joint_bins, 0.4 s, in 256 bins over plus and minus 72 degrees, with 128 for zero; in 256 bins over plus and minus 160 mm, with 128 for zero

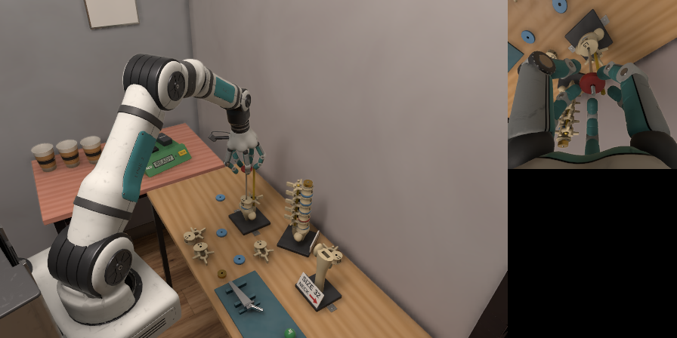R joints -21 39 83 -5 52 40, 667 209 259, 12 -4 -99, 95 -28 12, 53, tips 0 -38 146, 23 -8 147, 19 25 146, -19 27 145, -25 -8 147. Torso joints 733. Base. Camera -75 -541 963, 60 57 -56, 70 -72 1

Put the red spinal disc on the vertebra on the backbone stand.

121 119 150 89 100 166 85 128 128 128 128 128 128 128 128 128 128 128 128 128 128 128 128 128 128 128
